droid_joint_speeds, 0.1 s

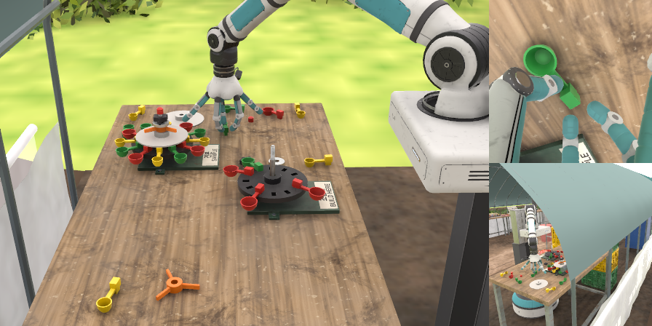R joints 44 60 68 0 51 -147, 542 -460 36, 0 0 -100, -22 98 0, 37, tips 0 -26 147, 112 -36 130, 16 22 147, -16 22 147, -111 -36 131. Torso joints 725. Base. Camera 491 1125 722, 0 -89 -46, -100 1 -1

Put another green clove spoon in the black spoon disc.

[-0.01, 0.05, -0.04, 0.00, -0.01, 0.01, 0.89, 0.000, 0.039, -0.009, 0.000, 0.000, 0.000, -0.026, -0.021, -0.008, 0.026, -0.021, -0.008, 0.000, 0.000, 0.000, 0.000, 0.000, 0.000, 0.00]
